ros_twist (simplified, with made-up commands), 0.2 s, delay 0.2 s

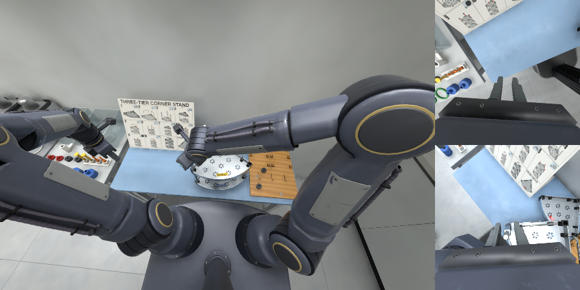R 302 141 274, 24 34 -91, 82 -57 0, 28. L 309 476 231, 0 0 -100, -50 -86 0, 20. Base. Camera 42 7 785, 55 4 -83, 8 -100 0

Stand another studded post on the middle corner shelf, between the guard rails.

right_twist: {linear: {x: -0.049, y: -0.079, z: 0.193}, angular: {x: 0.00, y: 0.00, z: 0.00}}
right_gripper: {position: 0.028}
left_twist: {linear: {x: -0.001, y: -0.002, z: 0.001}, angular: {x: 0.00, y: 0.00, z: 0.00}}
left_gripper: {position: 0.020}
cmd_vel: {linear: {x: 0.000, y: 0.000}, angular: {z: 0.00}}
